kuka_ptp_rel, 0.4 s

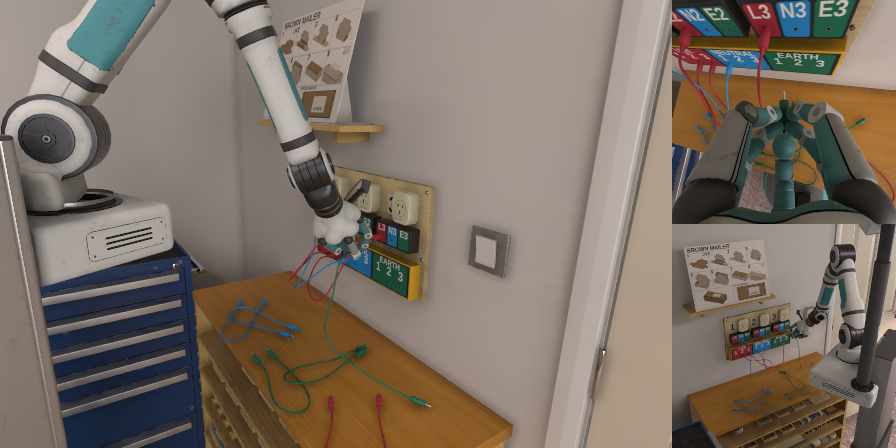R joints 40 27 131 106 26 20, 513 -240 293, 63 3 -78, -73 -31 -60, 16, tips 0 -18 147, 18 -6 147, 7 5 143, 12 -17 93, -6 -4 143. Torso joints 942. Camera -250 -697 593, 81 53 -26, 55 -84 2

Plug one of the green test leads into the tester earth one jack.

PTP_REL {A1 -4.57, A2 7.81, A3 -2.82, A4 20.14, A5 -0.38, A6 -6.18}
GRIP(14.6)
